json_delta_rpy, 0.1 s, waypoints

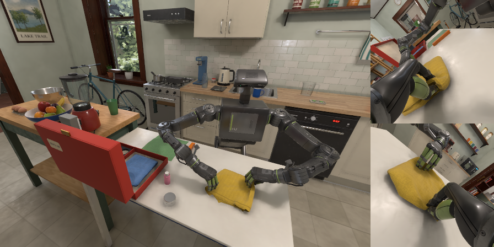R 470 -171 817, 11 28 -95, 32 90 30, 0, tips 13 41 124, 22 49 125, 4 52 126, -13 47 122, -28 49 109. L 427 16 828, -12 -35 -93, 30 88 -37, 2, tips 15 -35 124, 21 -52 126, 6 -52 126, -13 -45 120, -28 -49 109. Base. Camera 1088 -211 1469, -88 -14 -45, -17 99 1

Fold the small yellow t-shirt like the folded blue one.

{"right": {"position": {"x": 0.4, "y": -0.1, "z": -2.7}, "rotation": {"roll": -0.1, "pitch": 0.2, "yaw": 0.0}, "thumb": {"thumb_x": 9.1, "thumb_y": 42.3, "thumb_z": -26.9}, "index": {"index_x": -3.5, "index_y": -25.8, "index_z": -14.2}, "middle": {"middle_x": 1.2, "middle_y": -15.7, "middle_z": -8.1}, "ring": {"ring_x": 0.0, "ring_y": 0.8, "ring_z": -0.1}, "little": {"little_x": 0.1, "little_y": 0.3, "little_z": -0.1}}, "left": {"position": {"x": 0.1, "y": -0.2, "z": -0.4}, "rotation": {"roll": -0.1, "pitch": 0.1, "yaw": 0.0}, "grip": 0.00, "thumb": {"thumb_x": 5.8, "thumb_y": -42.5, "thumb_z": -24.5}, "index": {"index_x": -3.7, "index_y": 28.2, "index_z": -15.6}, "middle": {"middle_x": -1.8, "middle_y": 13.3, "middle_z": -7.7}, "ring": {"ring_x": 1.1, "ring_y": 3.5, "ring_z": -1.9}, "little": {"little_x": 0.2, "little_y": -0.7, "little_z": 0.0}}, "base": {"forward": 0.0, "left": -0.2, "turn_left": 0.0}}
